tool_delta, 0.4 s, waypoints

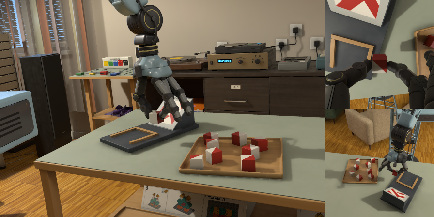R -45 277 1060, 3 100 -2, 81 -4 -58, 28, tips 0 -28 176, 30 101 174, 0 24 178, -30 101 174. Camera 380, -2 25 97, 100 9 0

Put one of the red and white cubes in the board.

R503452510500499527485t500504499i500500500m500493498r500500500
